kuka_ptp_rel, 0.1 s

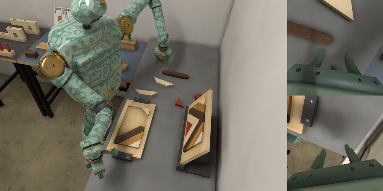R joints 45 -21 48 104 71 150 -1, 425 -363 95, -1 0 -100, 89 -45 -1, 60. L joints 31 113 -81 127 85 -42 -31, 173 495 64, 0 -1 -100, -91 -42 0, 60. Torso joints 393. Base. Camera 867 -592 1063, -43 54 -72, 78 62 0

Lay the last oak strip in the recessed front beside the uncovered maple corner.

R: PTP_REL {A1 -0.39, A2 0.14, A3 -0.23, A4 -0.10, A5 0.45, A6 -0.03, A7 0.33}
L: PTP_REL {A1 0.70, A2 1.11, A3 -4.01, A4 -4.68, A5 7.86, A6 3.50, A7 -10.93}
SET_torso({t1 1.6})
